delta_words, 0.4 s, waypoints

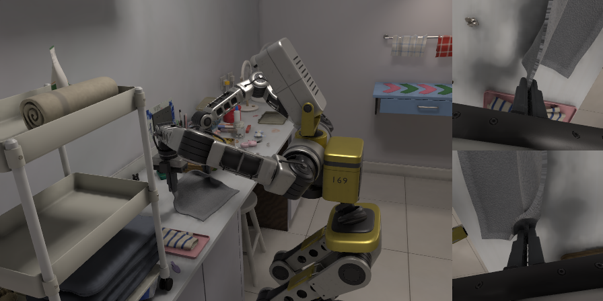R -112 644 1397, 0 100 0, -93 0 37, 4. L -220 621 1218, 0 100 0, 93 0 -37, 3. Base. Camera 1492, -2 37 93, 100 6 0

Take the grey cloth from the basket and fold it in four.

R left 31 down 31 away 12 close 2 L left 39 down 43 away 15 tipaway 0 close 3 B500500500
